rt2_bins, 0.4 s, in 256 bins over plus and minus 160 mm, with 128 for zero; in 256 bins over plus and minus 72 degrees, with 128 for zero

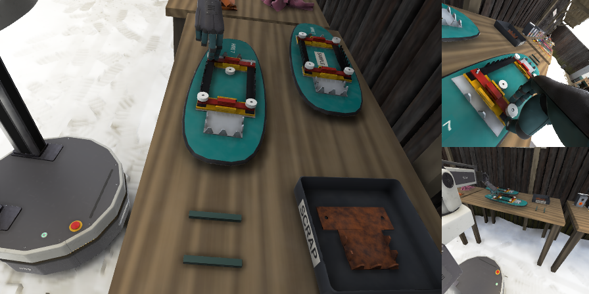R 650 115 924, -1 0 -100, 25 -97 0, 30, tips 14 25 122, 24 70 123, 6 70 123, -8 29 65, -17 31 56. Base. Camera 705 -640 1338, 1 68 -73, 99 10 10

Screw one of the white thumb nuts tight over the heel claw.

0 127 128 128 129 128 217 168 128 128 128 128 129 128 128 128 128 127 128 134 127 129 136 128 128 128
